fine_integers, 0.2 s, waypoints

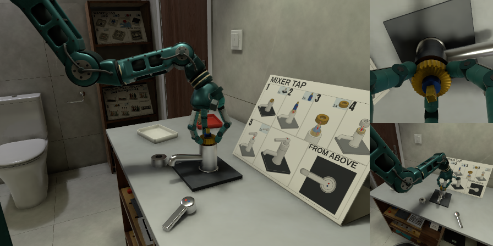R 434 -326 938, 0 1 -100, -39 92 1, 41, tips 0 -29 151, 25 14 152, -25 14 152. Camera -126 -830 1229, 65 70 -31, 72 -69 -4
43392,-32607,93842,-6237,30771,92,4100,0,-2876,15140,2508,1448,15168,-2483,1433,15195

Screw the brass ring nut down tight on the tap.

43392,-32564,93917,437,31459,22,2538,0,-1835,14743,1008,548,14468,-971,526,14492
